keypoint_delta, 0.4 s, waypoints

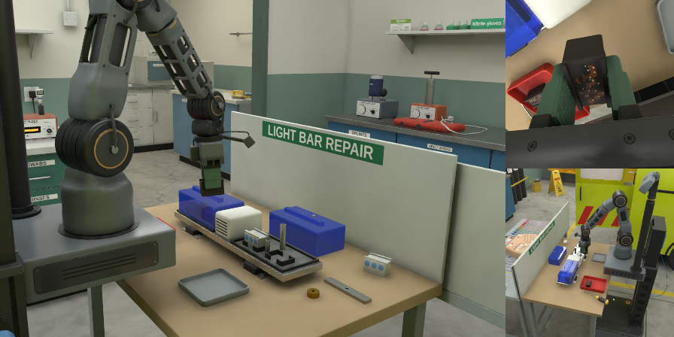R -97 320 1184, 7 100 -2, 26 -4 -96, 32. Base. Camera 513, 0 23 97, 100 -2 0

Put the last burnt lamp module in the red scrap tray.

R413510537532500476456500496 B501500499
